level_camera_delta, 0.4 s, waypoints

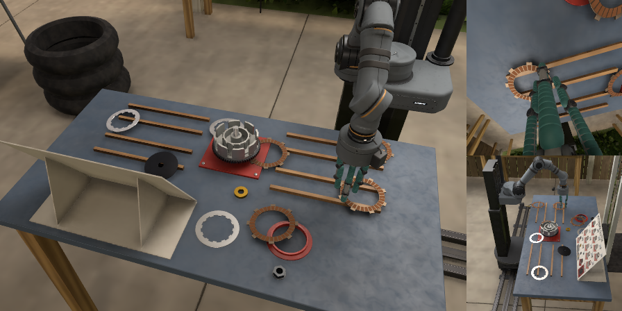R 290 843 710, -1 100 -1, -99 -1 -17, 40. Base. Camera 893, -1 70 71, 100 2 0

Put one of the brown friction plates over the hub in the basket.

R498523503502500499500
